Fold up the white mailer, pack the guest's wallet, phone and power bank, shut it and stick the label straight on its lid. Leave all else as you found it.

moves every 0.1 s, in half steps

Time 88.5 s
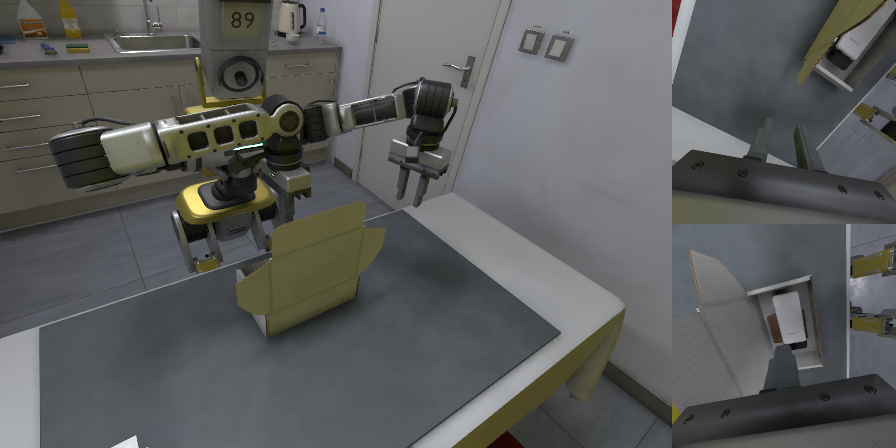C536 R485606393506600492445509583000e417564368 L548601412500600500422500562030e562567479

R512404464491500496500
R517410452495500497500e504462521
R520418445e504456528
R528442437498500500500e513468523
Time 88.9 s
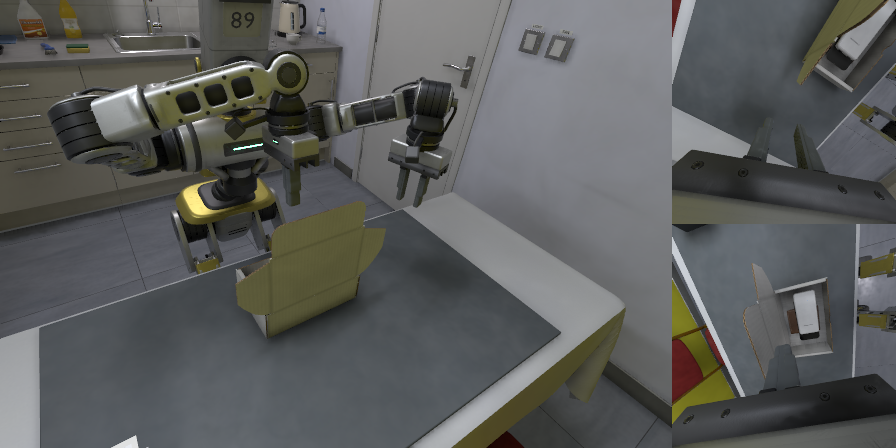C536 R489587382508599489445513583000e417555373 L548601412500600500422500562030e562567479

R532470437e526490514
R527504453e520506502
R516528473
R506530489
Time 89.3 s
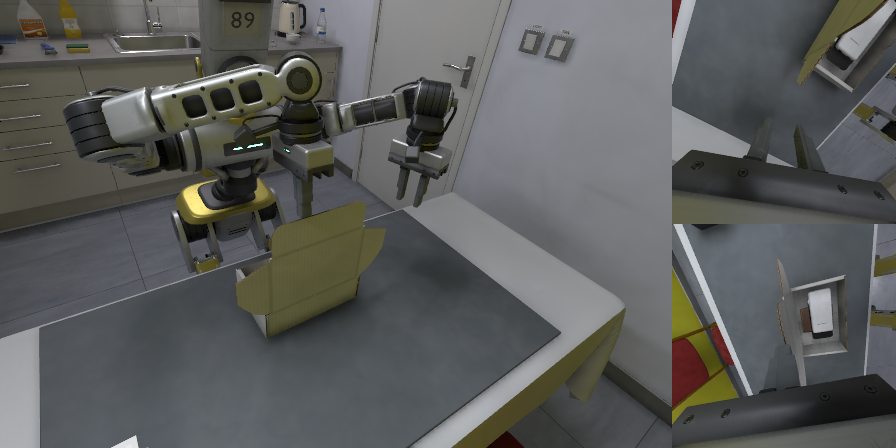C536 R494588374507599489445513583000e421555374 L548601412500600500422500562030e562567479

R500522500
R494512509
R491512514
R487514520
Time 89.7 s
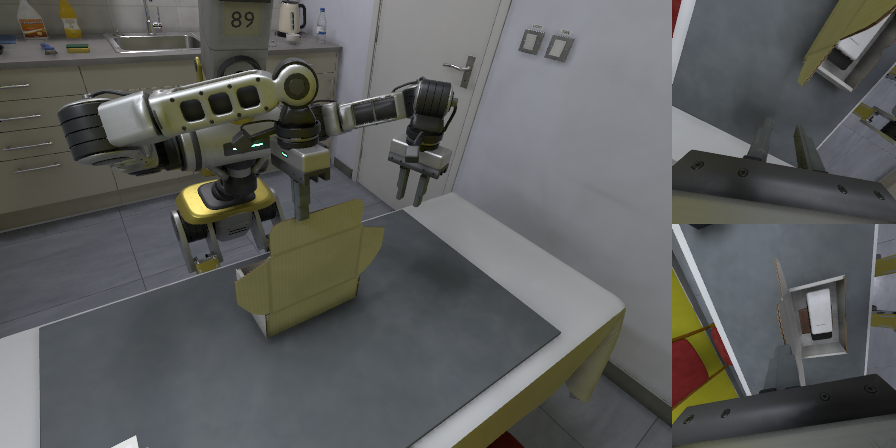C536 R493590376508599488445514583000e420556373 L548601412500600500422500562030e562567479

R481518529
R475524538
R472532543
R475544540
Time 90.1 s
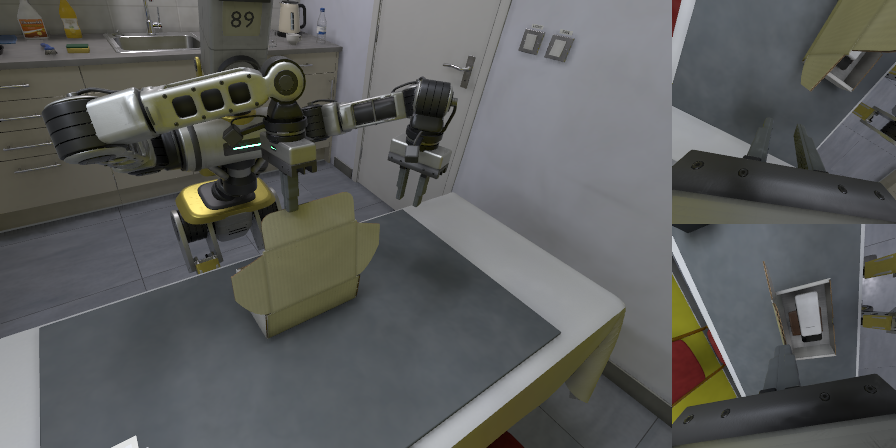C536 R487592384508599488446515583000e416555372 L548601412500600500422500562030e562567479

R478556534
R485572523
R491574514
R494566507
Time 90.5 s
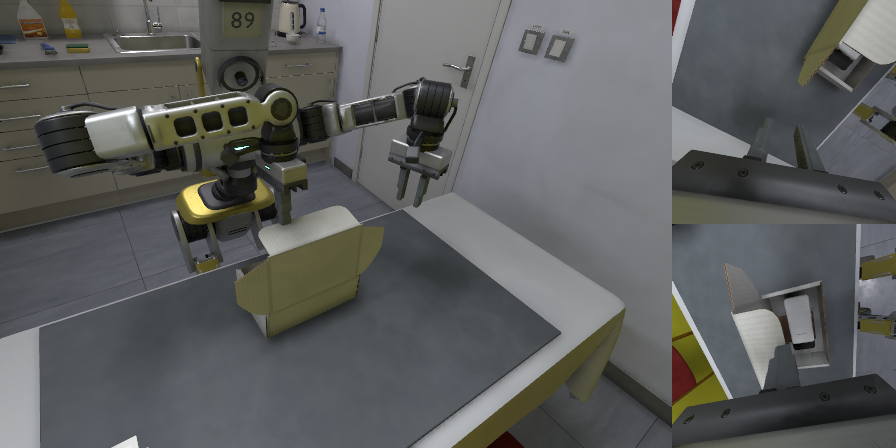C536 R484604389508599488445514582000e413559369 L548601412500600500422500562030e562567479

R500564498
R510560484
R515554477e508522492
R515540477e507514495
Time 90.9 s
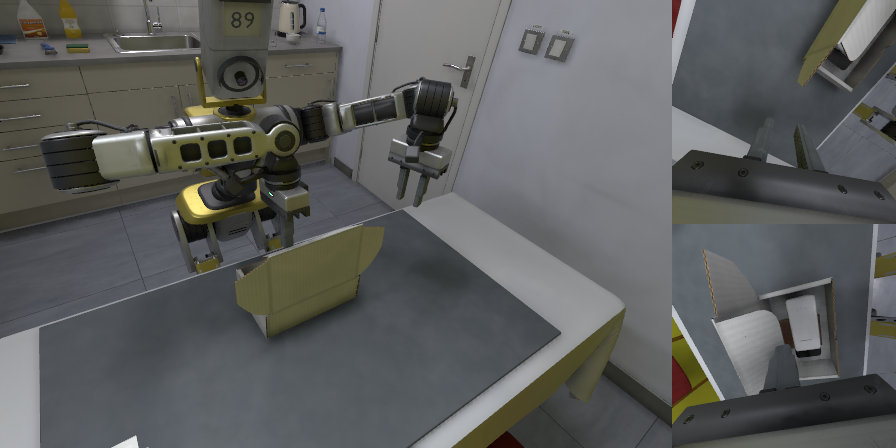C536 R486616386508599489445514583000e414565367 L548601412500600500422500562030e562567479

R510522484
R497496503
R485472521
R482454525
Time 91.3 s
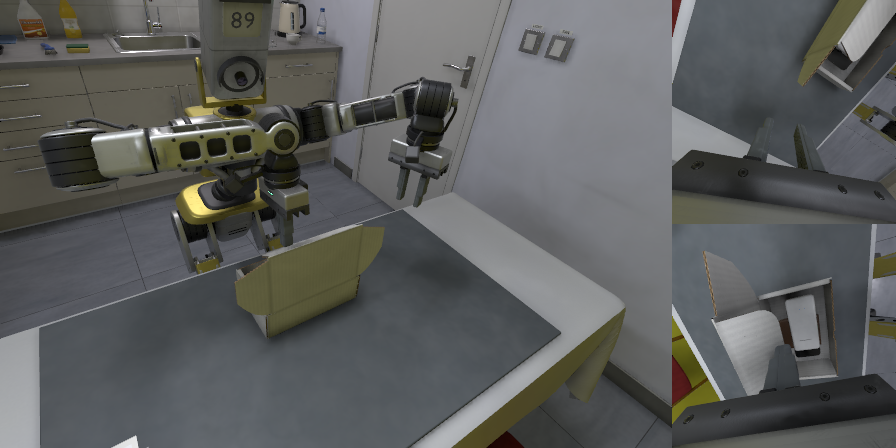C536 R485613388508599488445514582000e414564367 L548601412500600500422500562030e562567479

R484448517500502500500
R483442502502506500500
R477440485506510501530
R466446460507514504500 L497500497
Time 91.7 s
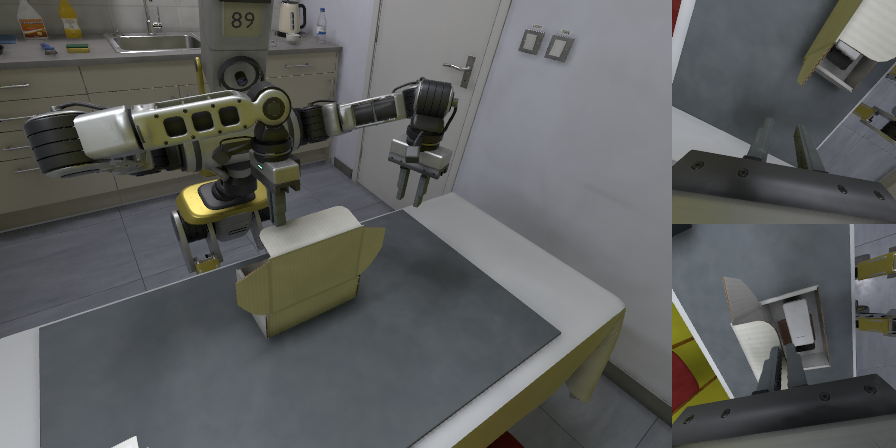C536 R480600386507599491450511586024e410559369 L548601412500600500422500562030e562567479

R457458437507518504500 L491500494
R454478420507522504500 L473500482
R458498411509522504500 L455500470
R468518413509522504500e475518490 L447502464
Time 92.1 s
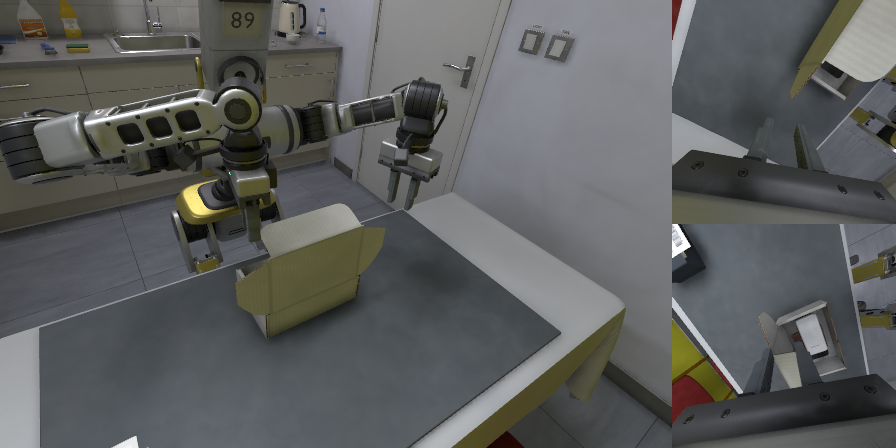C536 R471597369503600497464504593030e401562367 L541601407500600500422500562030e561566475

R480526424507520506500 L446502466
R491522449503514503500 L462500477
R496516472502508502500 L482500488
R499506487500504500500
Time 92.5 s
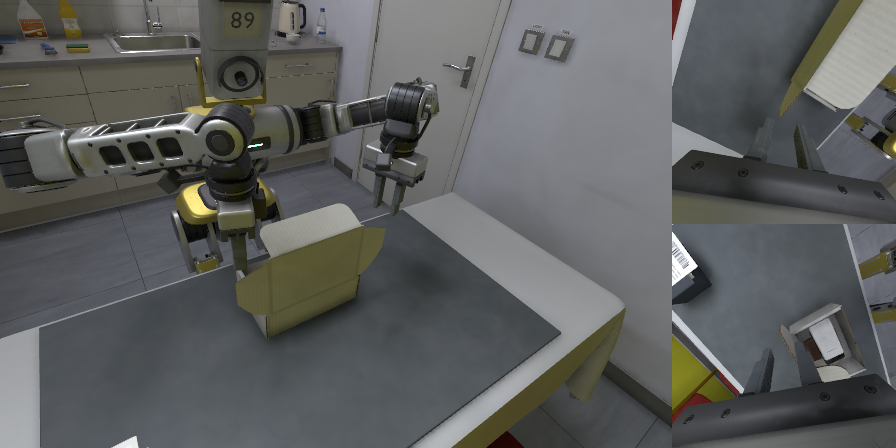C536 R469601359500600500473500596030e399565366 L534601402500600500422500562030e558565468

R501502496
L500500500
hold
R500502502 L500502500
R500512502 L500512500
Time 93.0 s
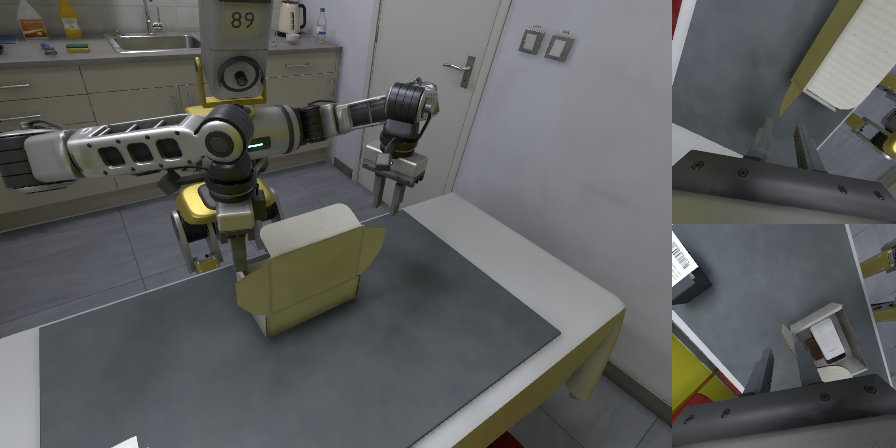C536 R469601359501600500473501596030e399565366 L534601402500600500422500562030e558565468

R500524500 L500524502498500498500
R500538500498500500500 L500538502
R500548502498502500500 L500548502498498500500e510514510
R500550502498506500500 L500550502498492500500
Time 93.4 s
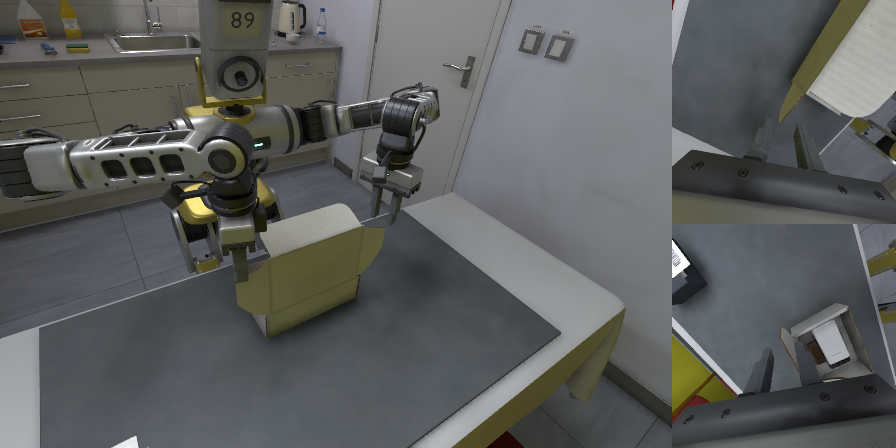C536 R469609359501600499474502596030e398568364 L534609403501600499421501562030e559568469

R499546504500514498491 L500546502498486500491
R496532507504528499500 L495532505501472504500
R493520513508542500482 L490520510504458509482
R493508521515552499500 L482510517505448513500
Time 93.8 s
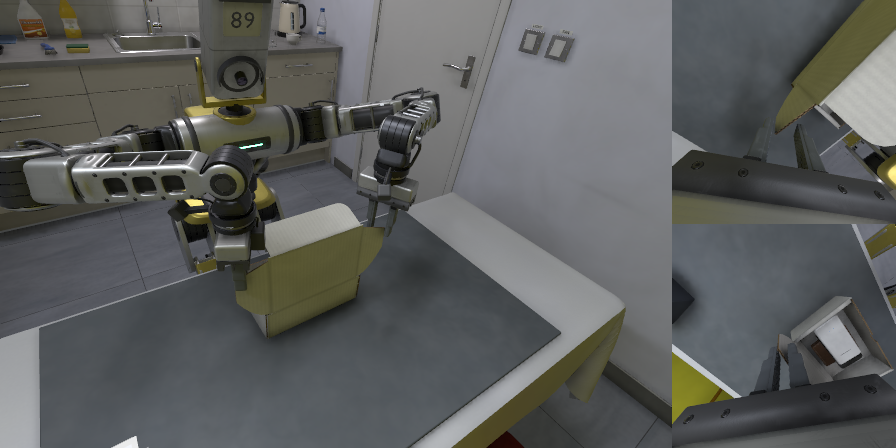C536 R468616361501600501493499600013e396571363 L533617404498600499410499544030e561571471

R492504529519558498500e481500502 L477502520504442517500e506500520
R495504534520562494500e477500503 L470500516504440521500e507498524
R500502537520562492500e473504502 L464500513501438523500
R506502538523562491500e471506502 L461500508499438522500
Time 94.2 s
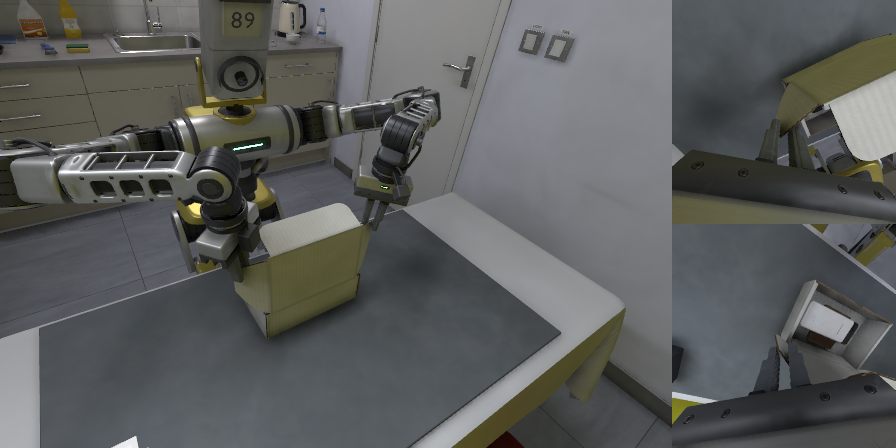C536 R467617367508599513537485592014e391571364 L527617408484599498401484501013e563571476

R510502537521562488500 L463500502497438524500
R517502534520562486500 L462500496493440523500
R522500531518560483500 L463500492491440523500
R523500526516556483500 L466498486489444520500
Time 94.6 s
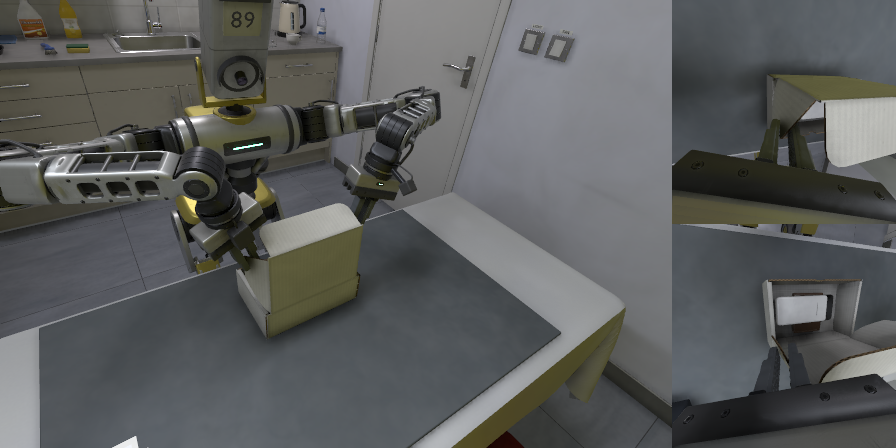C536 R470617375526595519571468563013e384573365 L519617408472595484415468459013e564573482

R522500519512546484500 L473498484490452518500
R512500509506526491500 L486498491494474511500
R502500502502502498500 L498500498498498502500
R491500494497476505500 L511500505503524495500
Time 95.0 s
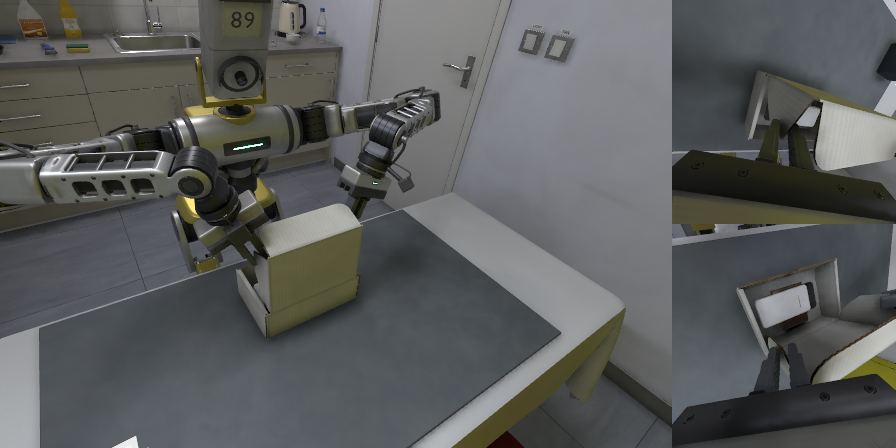C536 R473617377536591518579460546013e381574365 L515617406470592473427460444013e565573484

R483500486494454511504 L520500511506546489503e496496483
R480498481489444512500 L526498512507556485500
R480494477487440512505e529490496 L528494510508560483507
R483482476487446512500 L529482506505556485500
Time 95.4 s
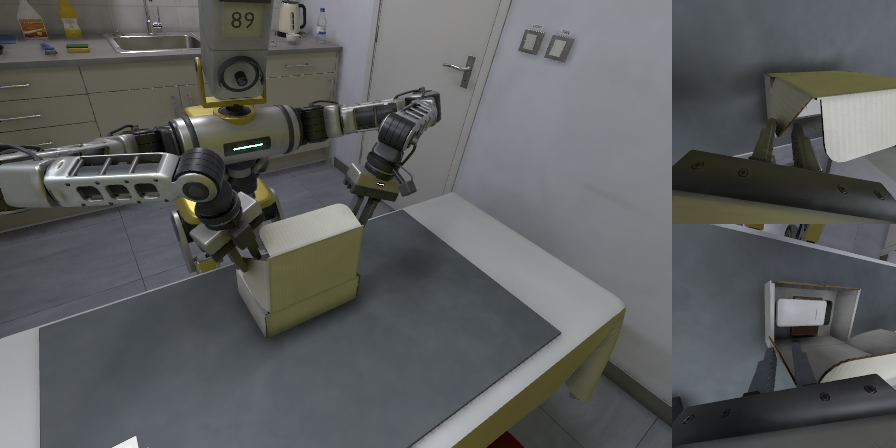C536 R469616373521595522558470576022e386573364 L521616408472596490408471475023e564573480

R485472474488450508536 L530470505501550486536
R488470473486446499500 L530470503494554489500
R488476469486436491500 L531478497486564491500
R492486463485426484500 L536488494479574491500e503506507
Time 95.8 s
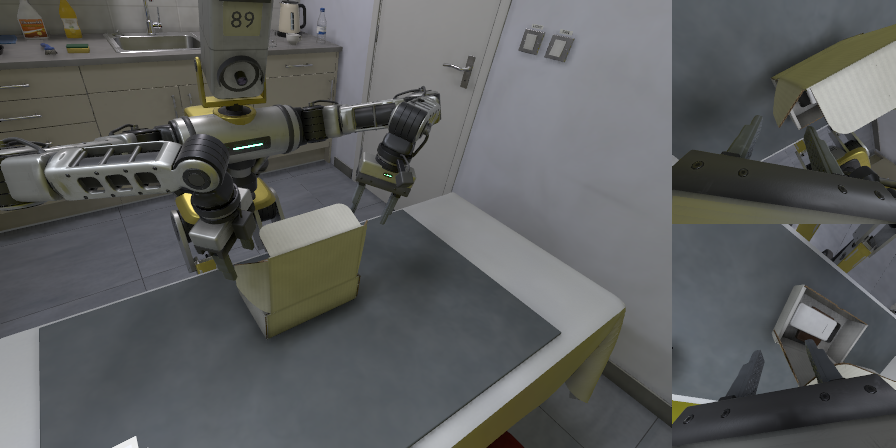C536 R466610367512598518521479596058e389572364 L527611408478597496404479517059e563572477

R493494459484418478500 L541494493473582492500e505508513
R491498459483414476500 L541496493471586494500
R492498463483416476500 L537498492473582494500
R496498472486432480500e488510499 L528498494477566495500
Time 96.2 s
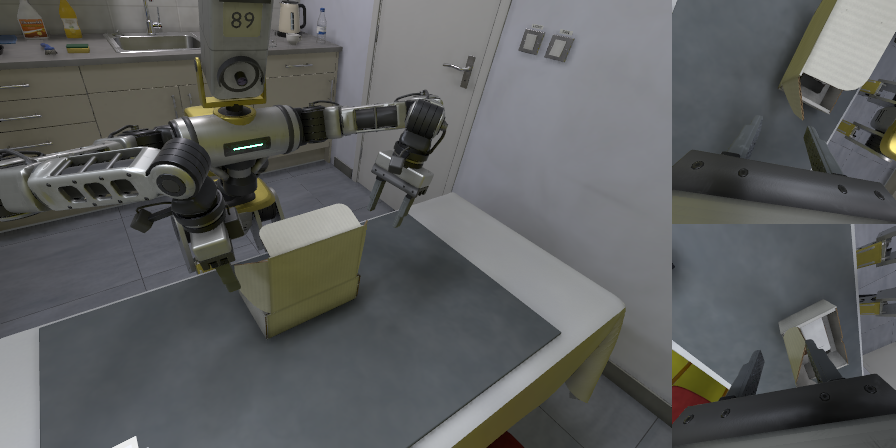C536 R465609359518597516458493591058e387576363 L536609407478597490432493573059e565575480

R498498483490452488500 L517498498482548496500
R497500493495474493500 L508500500490526498500
R498502498
R500500498500500500500
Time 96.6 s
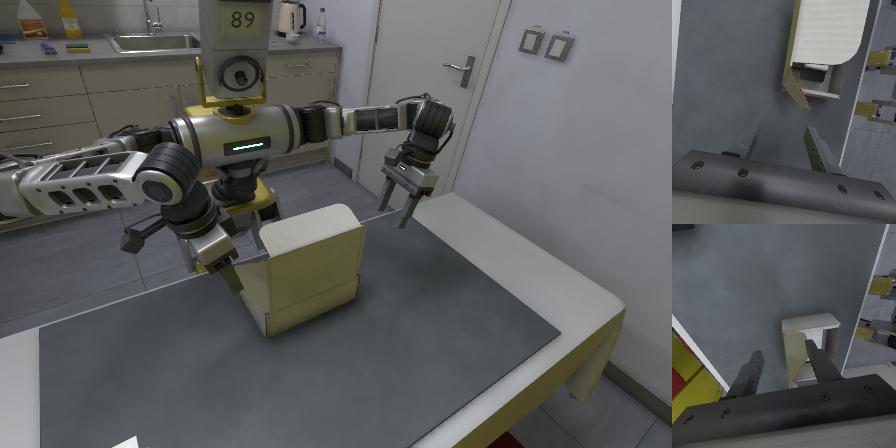C536 R464609356521596516439500579058e385577363 L538609406477596487450500587059e566577481

hold
R500502500
R502508502 L498508500
R501518504 L496518499
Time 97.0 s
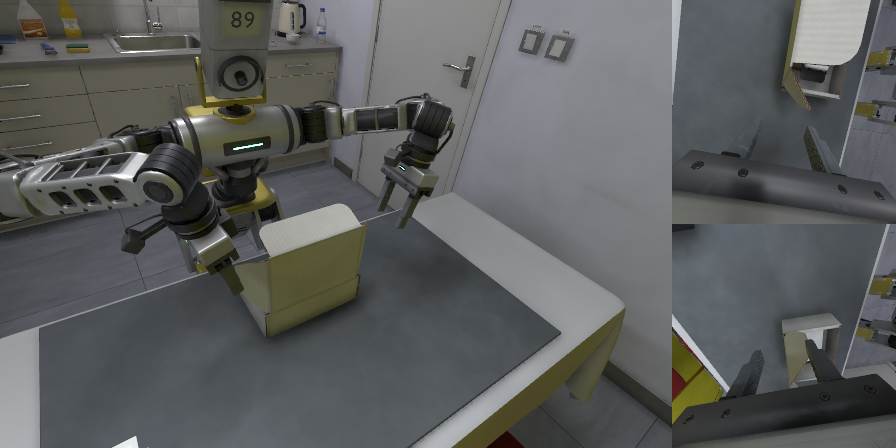C536 R464610357521597516439500579058e385577363 L538610406477596487450500587059e566577481

R507530508 L493530496
R512536511 L485534493
R517528516500498500500 L477528491502504500500
R522516523500494500506 L470516489500506500506
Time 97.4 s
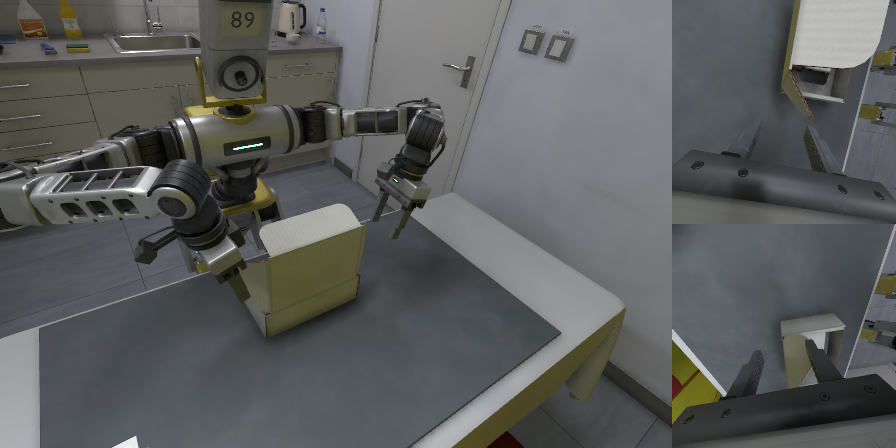C536 R467616359520597516438500579058e386580362 L535616405477597487451500587059e566580480

R523506528500488500500 L465508490500510498500
R522502531500484500505 L465504492500514498505
R520502529498482500500 L465502492500518500500e493494478
R520502529498482500500 L465500492498520500500e492492480
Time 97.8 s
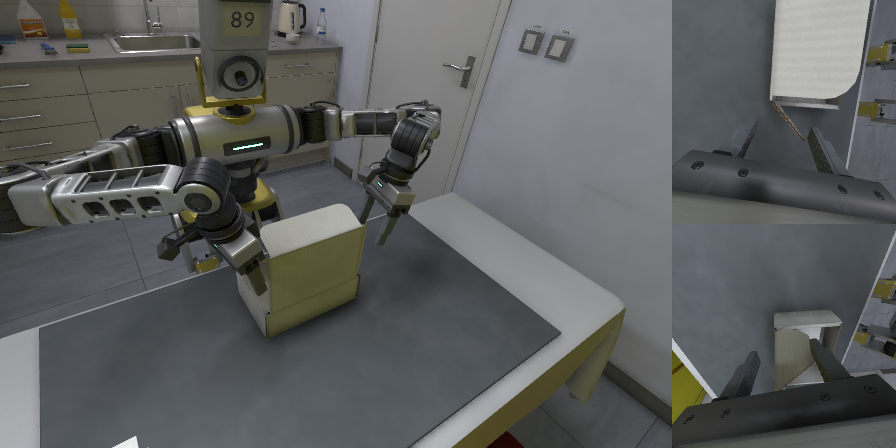C536 R471617365518597518430500571070e391580362 L527618403477597490460500592070e565579475

R521500527495480495500 L467498493493520496500e493492484
R520498529492482492491 L469498493489518495490
R512500527490494490500 L471500500487508495500
R504504528492506488484 L474506509486496497490
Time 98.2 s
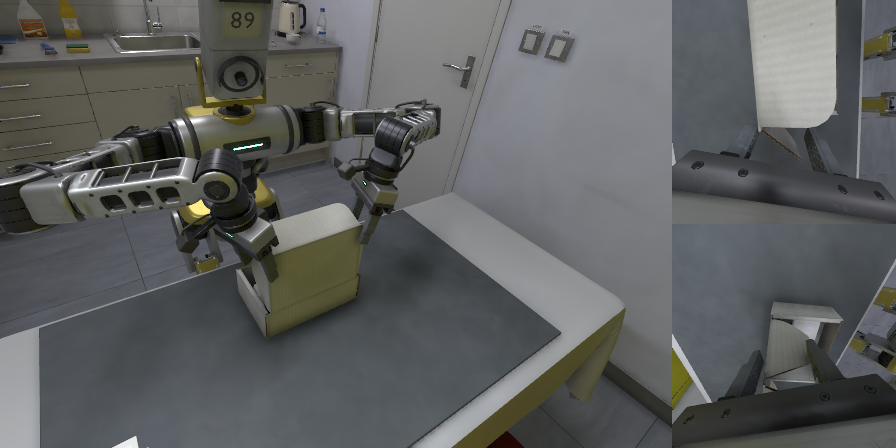C536 R475617371521597514423508563061e393579362 L520617402479597486471508595060e564578473

R494512529494508490500e471498504 L475512519488494497500
R485520531495502493500 L477520528492498498500
R481524531495498495500 L479526530494500499500
R481530531497498495500 L481532531496502499500
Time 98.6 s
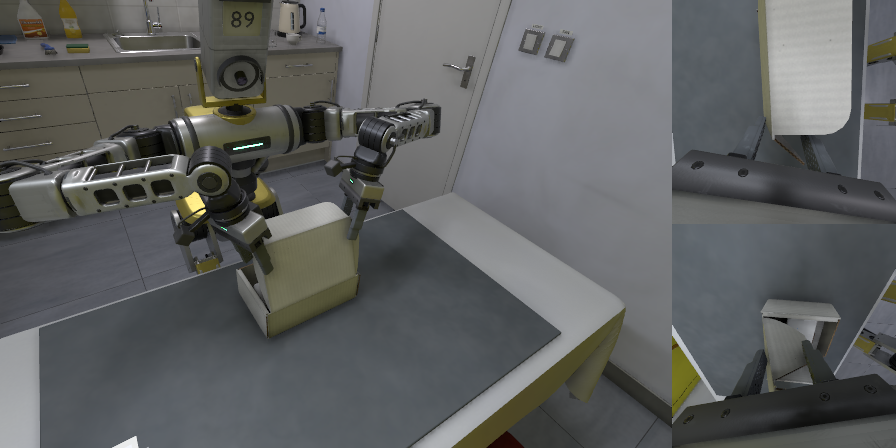C536 R472621377528596509425516564050e387580362 L515621407481596477469516594050e566580478

R481536531 L481536529498502500500
R482540527500498498500 L484540527498502498500
R481552529500498500500 L483552529500502498500
R479566532499498504500 L481566531502502498500
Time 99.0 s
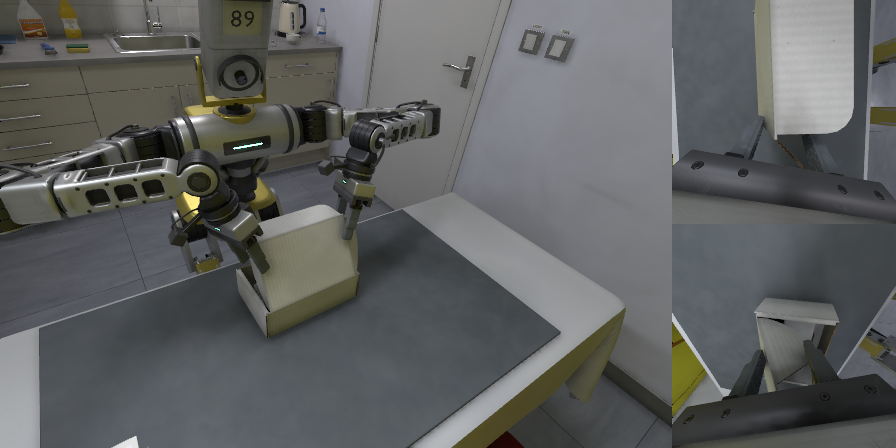C536 R470624380537593504428526564054e381582363 L513624410483593468468526591055e567582483

R479572532502496509500 L482572533506502499500
R477570532506496511497 L482570535515504499497
R477564532 L482560533520506500500
hold
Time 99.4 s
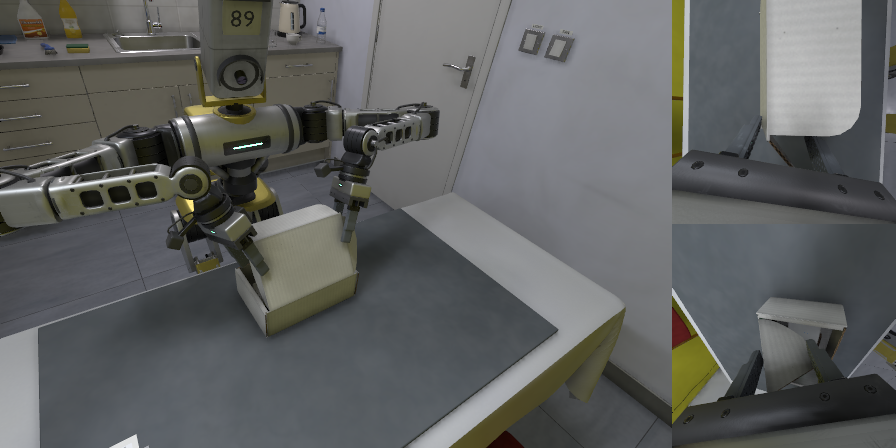C536 R470627381545589497432536564061e376585364 L513627410485590458467535587060e568584487

R479556528513492525500 L485554530
hold
hold
hold
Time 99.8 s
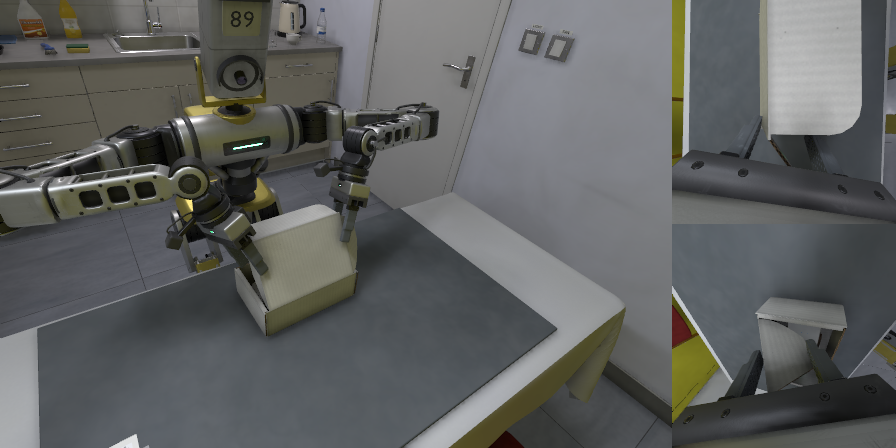C536 R470627382545589497432536564060e376585364 L512628411485589458467536587060e568585488

hold
L489552524526506502504
R485554523513494525504 L489550524
R485554523
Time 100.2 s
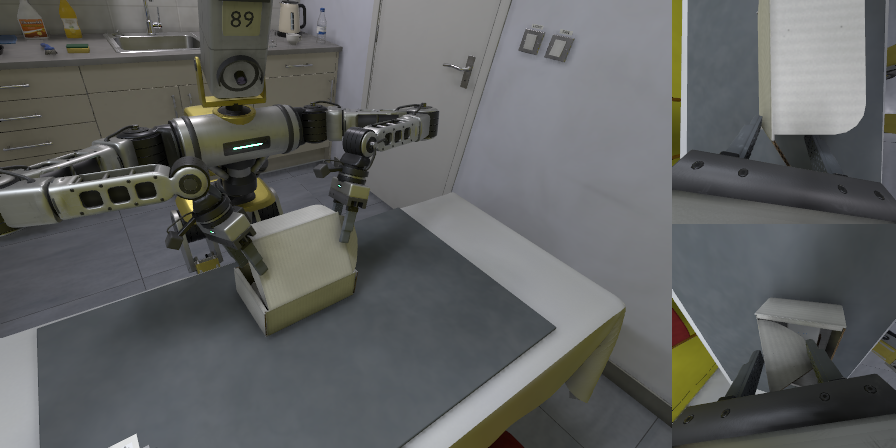C536 R469628382544590497432535564060e376585364 L512628411485590459467535588060e568585488

hold
R485548523511494523490
hold
R485546521512494521495
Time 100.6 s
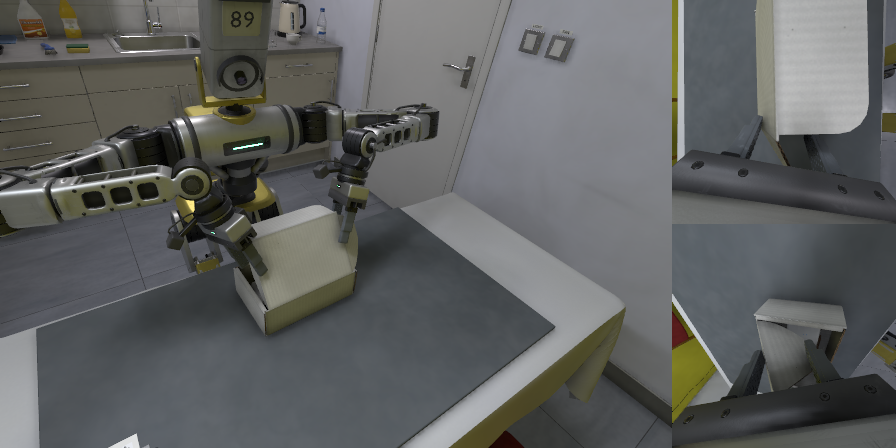C536 R469628382543590497431534564056e377585364 L512629412484590460468534588058e568585488

hold
hold
R488544518
hold
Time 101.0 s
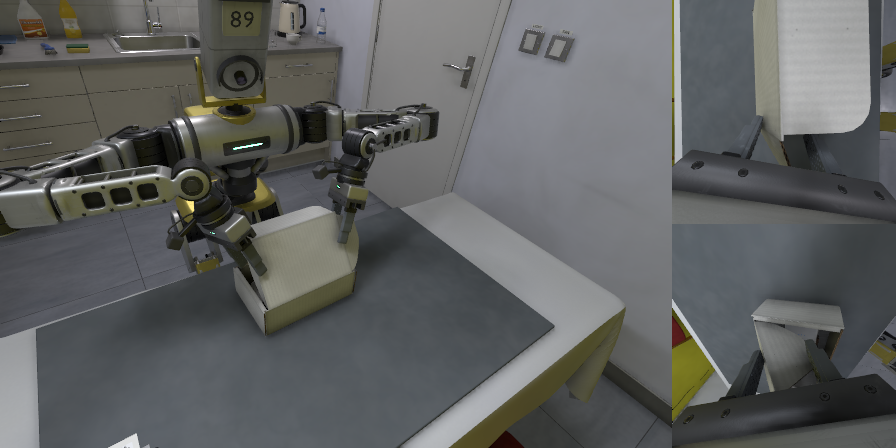C536 R469629383542591498431533564058e376585364 L511629412484591461468532589057e568585487

R488542516510494519505
hold
L497534514518502500500
hold
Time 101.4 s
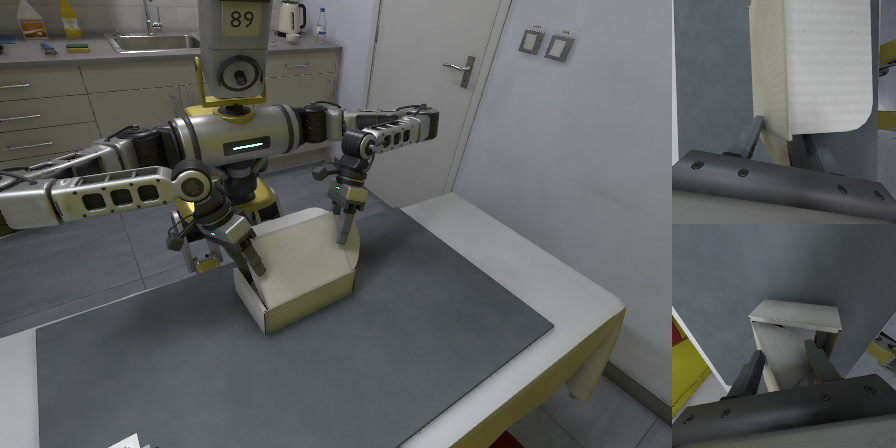C536 R467631385539592502428529563054e377586364 L511632414483593466469527591054e568586486

hold
hold
hold
hold
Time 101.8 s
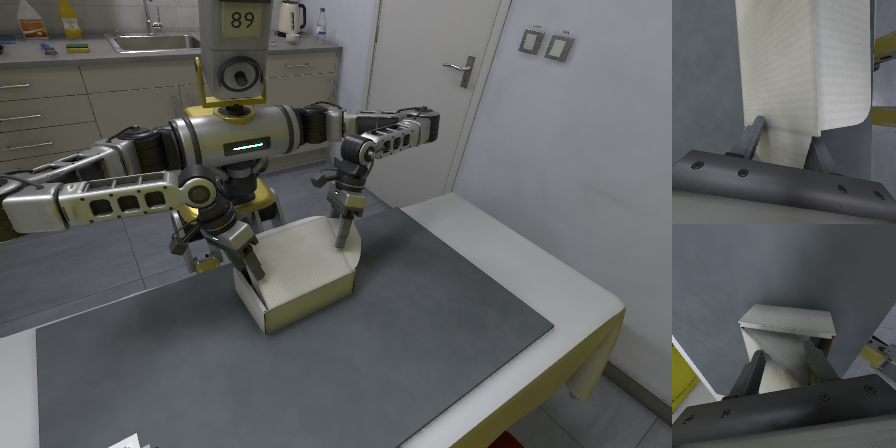C536 R467633385535593503427526563054e378586363 L511634414483594469469525592054e568586485

L500502500500500500509
L500502500
hold
hold
L502498500
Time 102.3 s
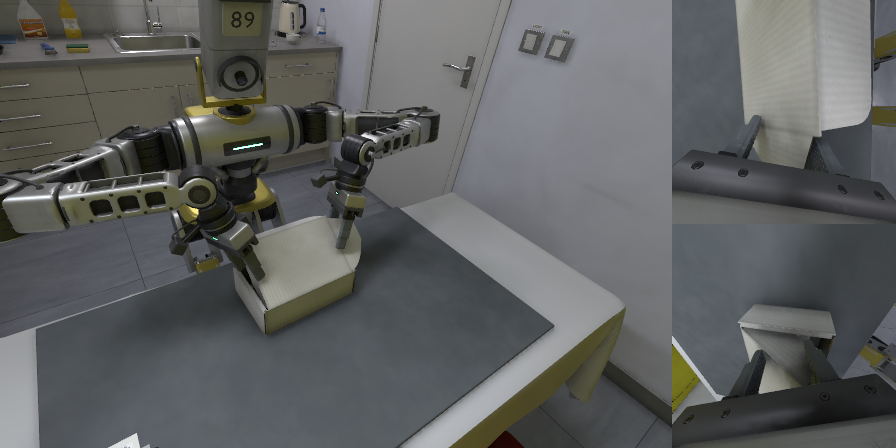C536 R467633385535593503427526563054e379586363 L511634414483594469469525592063e568586485

L505488505
L510472512
L514456520500496500500e500478529
L516446522502488500500
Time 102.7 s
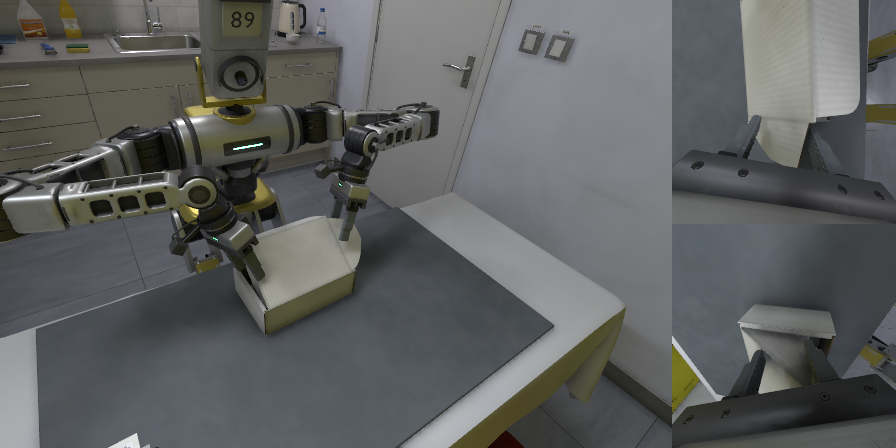C536 R467634385535594503427526563054e379586363 L513628417484594469468525591063e568583489

R498498502503498503500 L518446520503472503500
R498492502505496505507 L519450516505454505500
R496482501507494508500 L517458514507442508500
R496474499506494510507 L516462510507438508467
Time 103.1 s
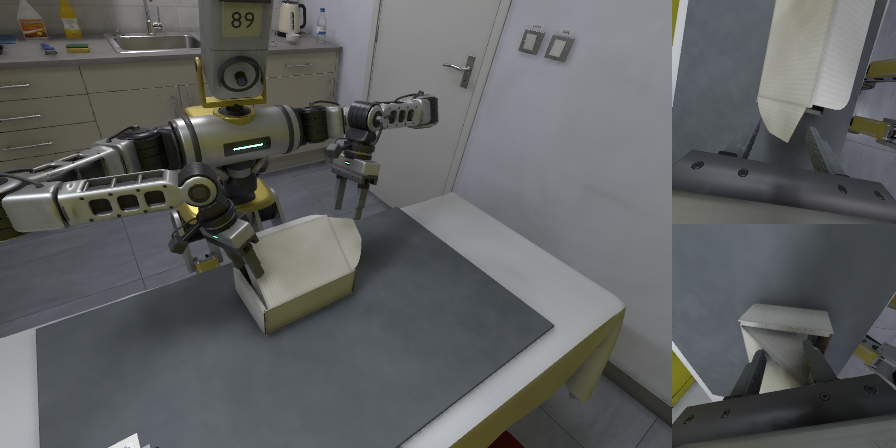C536 R467631385533594506424522562052e379585363 L516617420490594468440520578063e567578493

R504468491505496507500 L517464508507438508500
R512468484503498505500e517480498 L515466507507438508500e492468500
R514472483503500503500e516478500 L513466507507436508500
R515474479503502503500e517488498 L512470503507438506500
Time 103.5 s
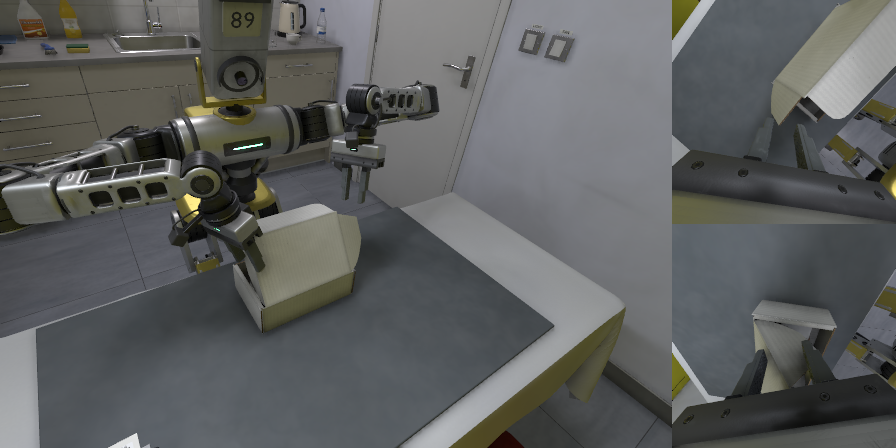C536 R468624382528595510422516561049e383581363 L520609422500595470410513542030e565572492

R517476477502502502500e519494496 L507480495507446506500
R517478477502504502500e519490498 L502490490505458505500
R514484483 L500496492503476503500
R509490488 L499498496502490500500
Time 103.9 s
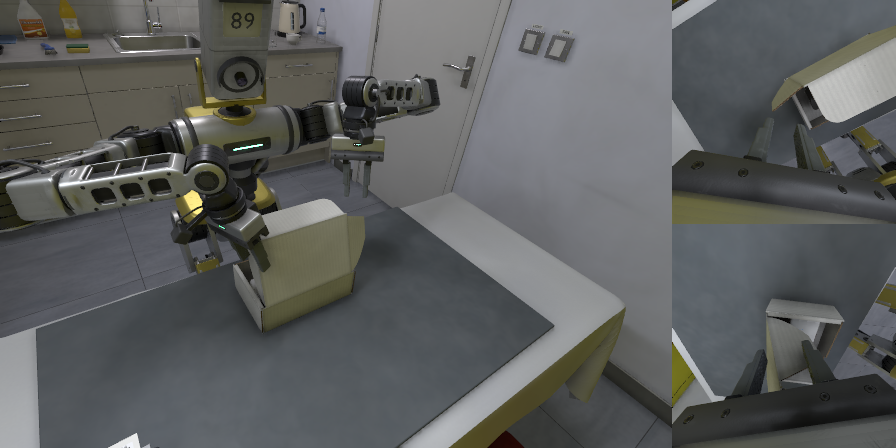C536 R471620378526596511423514563049e386580363 L521605421505597475401509512030e564568488

hold
hold
R502500500 L506506493502510498500
L511512486505518497500
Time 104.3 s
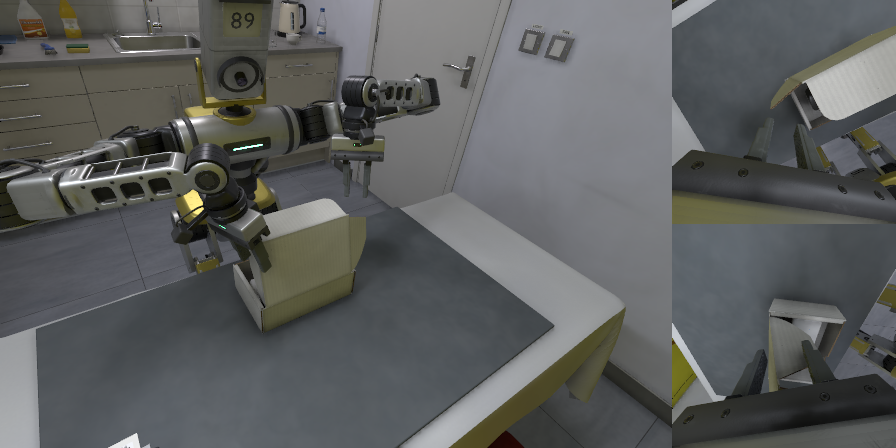C536 R472619377526596511423514563049e387579362 L521606420506597476401509514030e563568487

L515520479508526493500
L518526473508530492500
L515534477507520495500
L509540486502506498496
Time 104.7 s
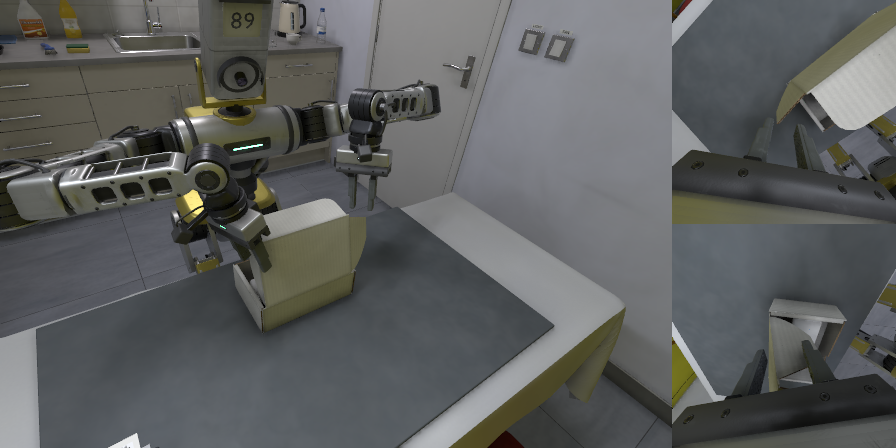C536 R472619377526596511423514563049e387579362 L524611415506598481406512532030e564570483

L502542492500492502500
L497538495498480508487
L487528501496466518500
L477518509494454527497
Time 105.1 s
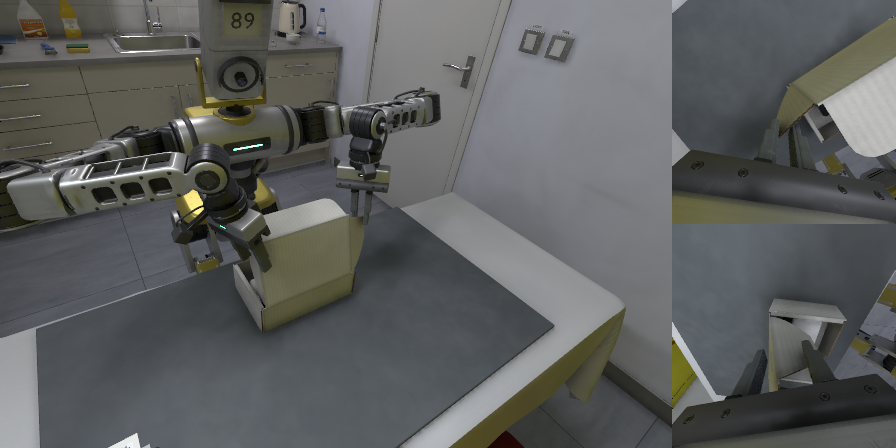C536 R472619377526596511423514563049e387579362 L523619414502598480402506518015e565574483

L469510510491448533500e506510528
L466506507490444535497e506508530
L463506500488444534500e506510528
L462504494484446535500
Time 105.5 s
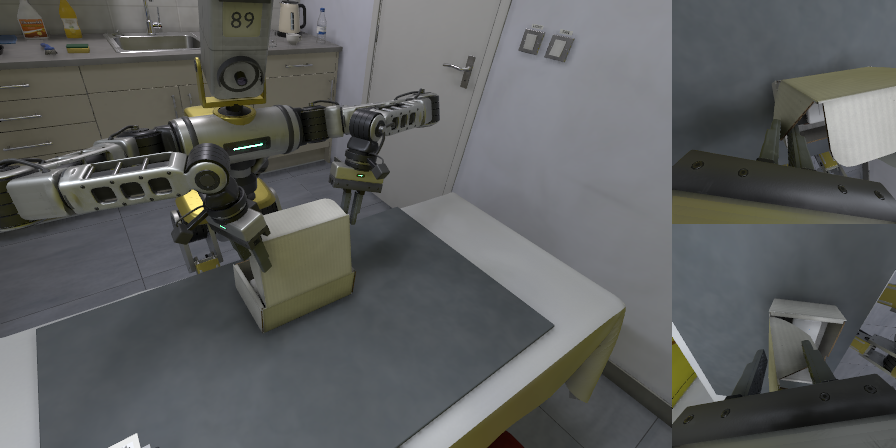C536 R472619377527596511423514563049e387579362 L516621415488595470404481478012e566576489

L466502488482446535500
L470502487483450531500
L480500489487468522500
L491500494
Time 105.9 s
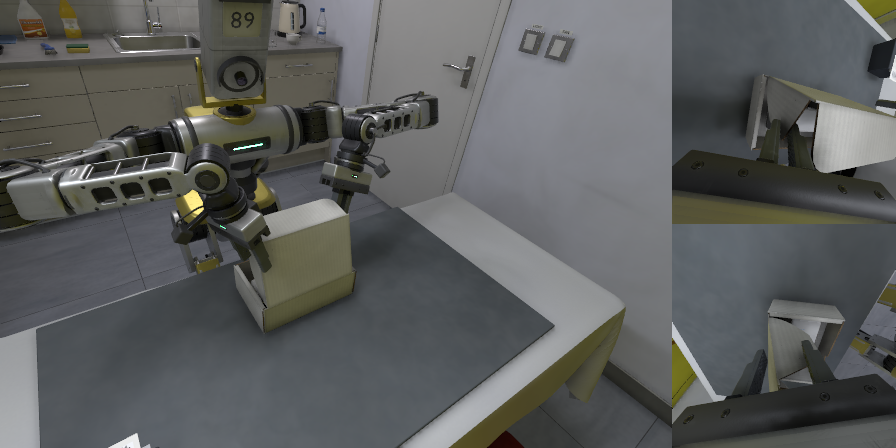C536 R472619377526596511423514563049e387579362 L509621413482587454422459453012e567579492

L506500501503512495500
L516500510510534484503
L524498511513548476500
L528494510514554472507
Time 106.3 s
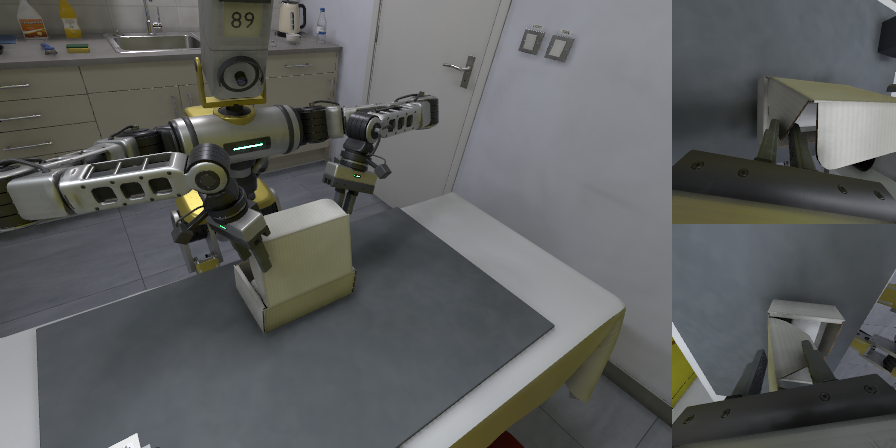C536 R472619377526596511423514563049e387579362 L512621415482591464410469468015e567578491

L528484510514552472500
L526476510512550474536e493476484
L527470508505552479500
L530468503500558484500
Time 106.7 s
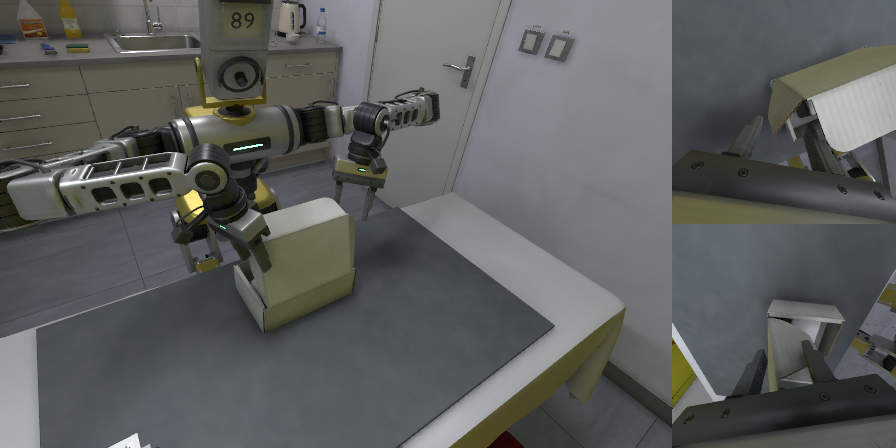C536 R472619377526596511423514563049e387579362 L518616417488597477401489505058e566575488

L536478494496572489500
L541490489495584493500
L546496488493592494500e504518499
L543498489491590496500e503514497
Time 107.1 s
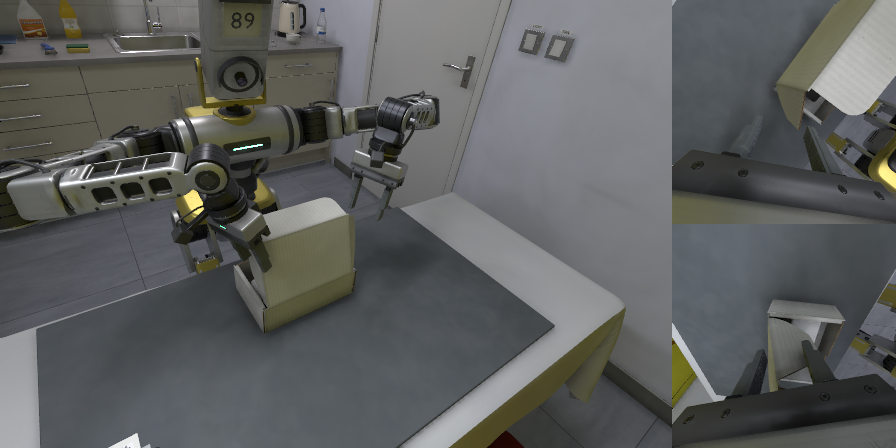C536 R472619377526596511423514563049e387579362 L527613415482597483420496560058e567578488

L533498491493574496500e502510492
L522500495495554497500
L511500496497528497500
hold
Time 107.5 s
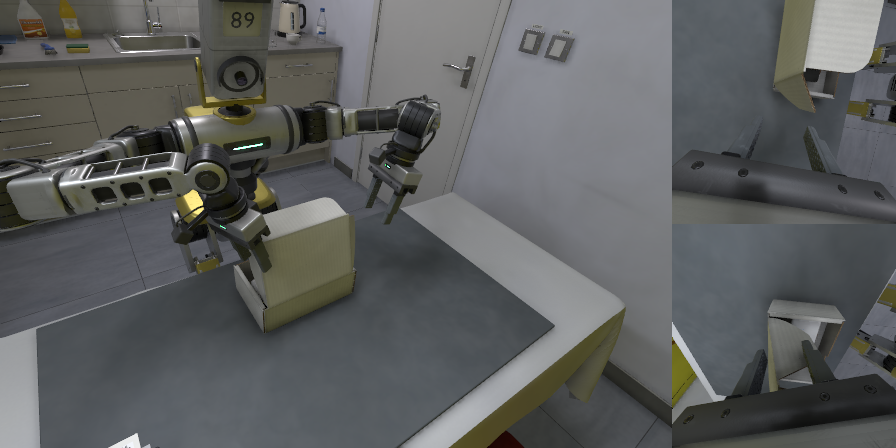C536 R472619377526596511423514563049e387579362 L532613413477596487451500587058e567580486

hold
L500500500500500500500
hold
L500502500500500500504
L498510500
